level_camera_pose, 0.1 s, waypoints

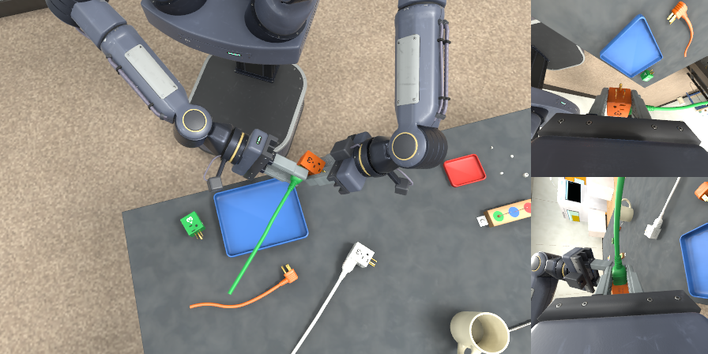R 58 726 222, 89 31 -34, -36 93 -11, 24. L 98 743 237, -62 78 7, -45 -28 -85, 39. Camera 936, -1 96 29, 100 1 0
R514682305589531466464593489024 L524686309438578507455472415039

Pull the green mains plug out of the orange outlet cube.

R513681303589531466463592488000 L525686311439579509452472417030
